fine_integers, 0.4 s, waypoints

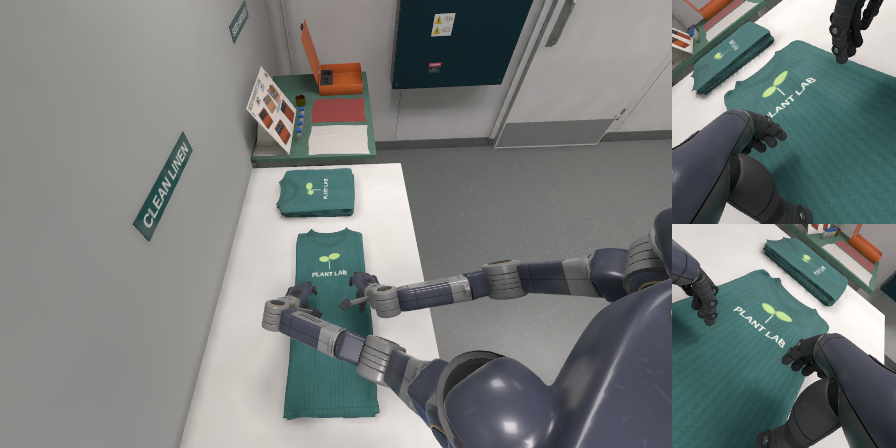R 494 143 92, 8 13 -99, 96 -26 5, 82, tips 15 -2 124, 21 95 125, 4 95 125, -12 96 122, -28 96 107. L 557 288 59, -6 -14 -99, -78 62 -4, 82, tips 15 2 124, 21 -95 126, 4 -95 125, -13 -95 122, -27 -96 107. Base. Camera 117 375 1030, 57 -27 -78, -48 -88 -5
49366,14318,9177,-24437,-18831,-2228,8182,1472,-176,12426,2092,9514,12542,370,9496,12507,-1244,9558,12179,-2754,9613,10652,55699,28788,5920,13126,-27259,1576,8198,1472,193,12445,2143,-9517,12576,375,-9493,12543,-1288,-9545,12194,-2731,-9579,10664,0,0,0

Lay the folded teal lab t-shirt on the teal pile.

49659,16510,3001,-24475,-18761,-2326,8295,1477,-156,12429,2092,9626,12542,371,9564,12507,-1243,9606,12177,-2758,9719,10644,55949,28920,2875,12874,-27347,1662,8389,1476,247,12447,2143,-9620,12576,376,-9519,12542,-1284,-9570,12191,-2737,-9623,10670,1,8,-3
